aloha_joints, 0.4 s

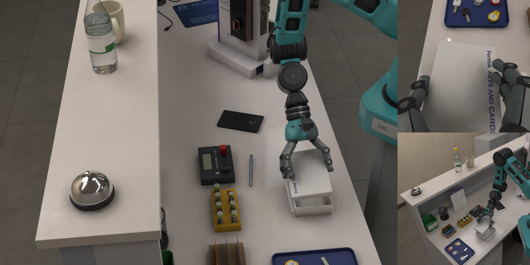R joints 47 49 135 -43 2 -8, 384 -83 855, 43 54 -72, 77 -63 -2, 82, tips 0 -53 122, 19 44 123, 0 43 124, -19 53 122. Camera 1356 502 1894, -56 -54 -63, -66 75 -5
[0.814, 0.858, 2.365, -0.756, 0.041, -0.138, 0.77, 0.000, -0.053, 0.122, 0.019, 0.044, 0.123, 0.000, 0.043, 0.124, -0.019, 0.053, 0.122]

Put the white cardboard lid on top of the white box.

[0.819, 0.921, 2.354, -0.763, 0.011, -0.196, 0.64, 0.000, -0.048, 0.123, 0.019, 0.044, 0.123, 0.000, 0.043, 0.124, -0.019, 0.042, 0.124]
